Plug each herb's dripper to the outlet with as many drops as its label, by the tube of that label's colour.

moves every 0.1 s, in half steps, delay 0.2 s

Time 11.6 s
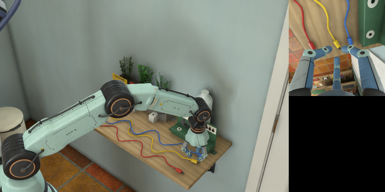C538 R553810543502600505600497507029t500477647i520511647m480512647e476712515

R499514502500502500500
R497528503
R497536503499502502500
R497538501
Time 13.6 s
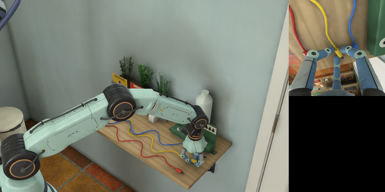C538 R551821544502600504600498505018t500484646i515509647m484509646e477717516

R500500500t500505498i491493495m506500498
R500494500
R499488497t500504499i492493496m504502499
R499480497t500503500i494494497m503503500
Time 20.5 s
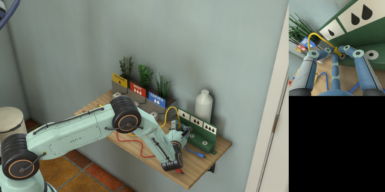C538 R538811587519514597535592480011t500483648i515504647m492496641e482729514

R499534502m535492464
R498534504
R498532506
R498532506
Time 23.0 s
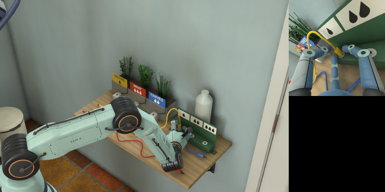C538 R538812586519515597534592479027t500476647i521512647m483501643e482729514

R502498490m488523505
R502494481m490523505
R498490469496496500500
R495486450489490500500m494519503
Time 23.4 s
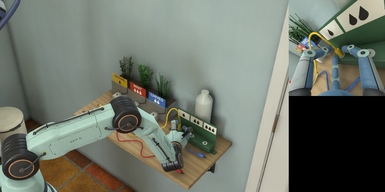C538 R538811585519515597533592479030t500477647i521512647m478507646e482727513

R499480452480482500500m499508501
R504480460470472500500m506491498
R511484470461466499500m507486497
R516488472460464498500m506488497
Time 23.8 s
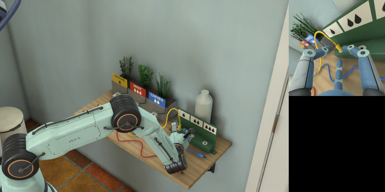C538 R538807577512523597535590475041t500477647i520512647m472527650e482721507

R520492474459462494500m504493498
R523494477460462492500
R524494480459464489500
R523496482461464485500
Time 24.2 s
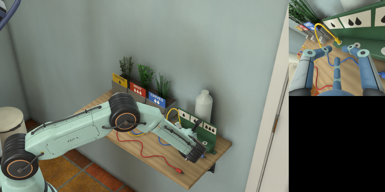C538 R540805570488549586545580461032t500477647i520512647m479513647e482719505

R522498483464464482500
R525500482465464481500
R525502482464464478500
R524504484466464477500
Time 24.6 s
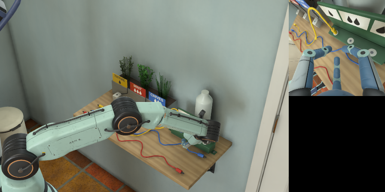C538 R545805565473573563564562455030t500477647i520512647m480512646e483726508

R523504486470464474500
R521508485471462470500
R520508484474464469500
R519510486476464470500
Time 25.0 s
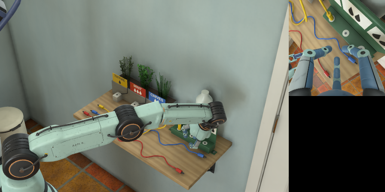C538 R550806561474590534584539463030t500477647i520512647m480512646e484739514

R519512486478466469500
R519514486482470471500
R518512484486476477500
R520518483492484483500
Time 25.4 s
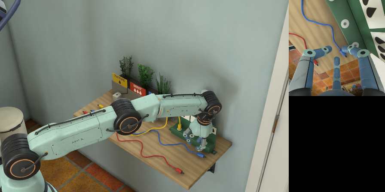C538 R555809556492599510598510486030t500477647i520512647m480511646e480730520

R518516484496492490500
hold
R503500499
R500500500500500500500
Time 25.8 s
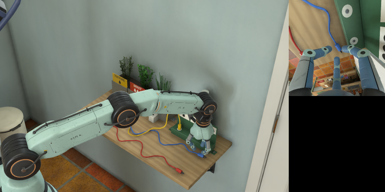C538 R559812553502600504600499496030t500477647i520512647m480511646e480727520

hold
R499506497
R494516493501500498500
R491524490
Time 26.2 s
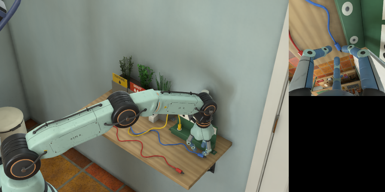C538 R559812553502600504600498496030t500477647i520512647m480511646e480728520

R491526490
R494526493
R499520497
R499514497
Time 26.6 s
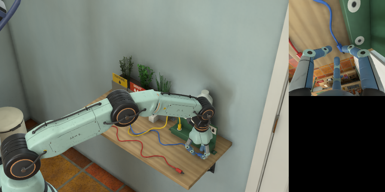C538 R558817551503600504600498496030t500477647i520512647m480511646e479725519

R495506491
R492504488i499500500
R491504485
R491504485i498499500
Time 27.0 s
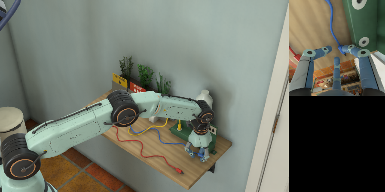C538 R557819549503600504600497496031t500477647i521512646m480511646e479724518

R491504485
R494500489
R496492494i498499500
R501480503
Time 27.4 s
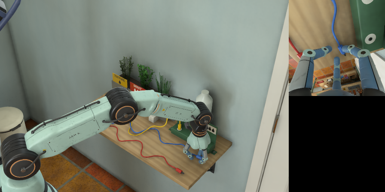C538 R555819547503600505600497496031t500477647i521512646m480511646e479721517

R509470515
R510472517
R506486511i501501500
hold
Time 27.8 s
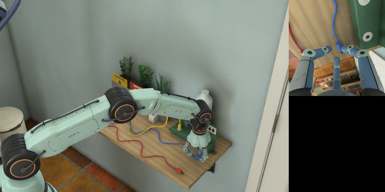C538 R556815548503600504600498496029t500477647i519511646m480511646e478720517

hold
hold
R496508500500506500500
R493514501501514498500
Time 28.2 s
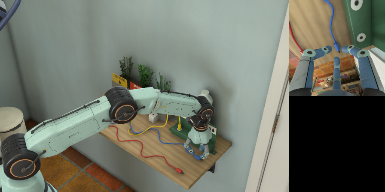C538 R557813549503600504600498496030t500477647i520512646m480511646e478721518

R495518502501520498500
R497520503500522500500
R499522502500516500500
R499522502500508500500
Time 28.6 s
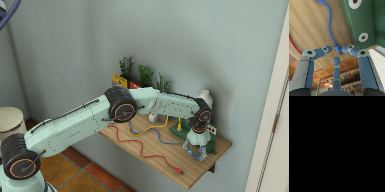C538 R556817549504600504598497483030t500477647i520512646m480511646e478721519

R500520500
R500514500
R500508500
hold
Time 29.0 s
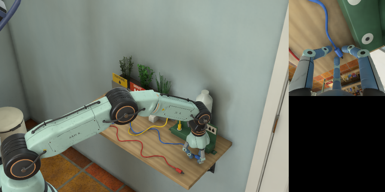C538 R556821550504600504598497479030t500477647i520512646m480511646e479723519

hold
Rt500504500i496498500m504498500
hold
Rt500504500i496498500
Rt500504500i496497500m504498500
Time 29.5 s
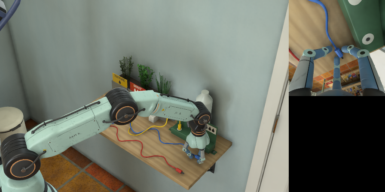C538 R555821550503600504598497479025t500479646i518511646m482510646e479723519

Rt500504500i496497500m504498500
Rt500504500i500499500m501499500
Rt500504500i501501500m499501500
Rt500502499i495498498m504498499
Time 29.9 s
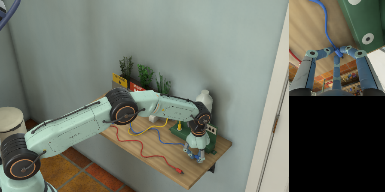C538 R556821549504600504598497479019t500483646i516508647m484509647e479723519

Rt500504498i490495496m508496497
Rt500505497i487493494m511494495
Rm509496496
Rm507498497
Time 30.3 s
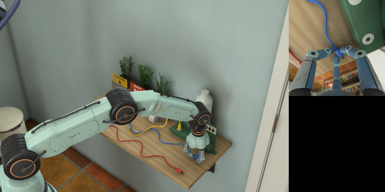C538 R556821550504600504598497479015t500485646i515508647m487506646e479723519

Rt500505498i490494495m506500498
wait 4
Ri490493495m507501498
R501502498
R501498498
R501492498
